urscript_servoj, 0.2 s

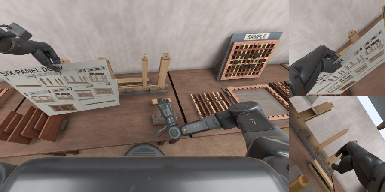R joints 55 38 -124 109 -62 -85 103, 412 -111 105, 86 2 -51, 45 44 78, 15, tips 15 26 125, 15 68 126, 6 44 74, -10 40 66, -22 40 59. L joints 80 83 -52 121 81 -85 37, 394 371 410, 0 0 -100, -100 -2 0, 0, tips 16 -40 125, 22 -54 125, 6 -51 125, -12 -49 121, -28 -51 109. Torso joints 394. Base. Head 0 55. Camera 63 1 676, 57 0 -82, 0 -100 0
servoj([0.9520, 0.6719, -2.1557, 1.9021, -1.0838, -1.4862, 1.8021]) # right
rq_move(215) # right
set_thumb([0.015, 0.026, 0.125]) # right
set_index([0.015, 0.068, 0.126]) # right
set_middle([0.006, 0.044, 0.074]) # right
set_ring([-0.010, 0.040, 0.066]) # right
set_little([-0.022, 0.040, 0.059]) # right
servoj([1.3893, 1.4468, -0.9093, 2.1042, 1.4053, -1.4853, 0.6475]) # left
rq_move(255) # left
set_thumb([0.016, -0.040, 0.125]) # left
set_index([0.022, -0.054, 0.125]) # left
set_middle([0.006, -0.051, 0.125]) # left
set_ring([-0.012, -0.049, 0.121]) # left
set_little([-0.028, -0.051, 0.109]) # left
set_torso([0.394])
set_base([0.000, 0.000, 0.0000])
set_head([-0.0013, 0.9584])

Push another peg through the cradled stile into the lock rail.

servoj([0.9576, 0.7189, -2.1805, 1.9538, -1.1568, -1.4164, 1.6642]) # right
rq_move(214) # right
set_middle([0.006, 0.043, 0.074]) # right
servoj([1.3903, 1.4464, -0.9083, 2.1049, 1.4041, -1.4865, 0.6488]) # left
set_thumb([0.016, -0.065, 0.113]) # left
set_index([0.020, -0.039, 0.119]) # left
set_middle([0.005, -0.041, 0.119]) # left
set_ring([-0.012, -0.046, 0.119]) # left
set_little([-0.027, -0.051, 0.109]) # left
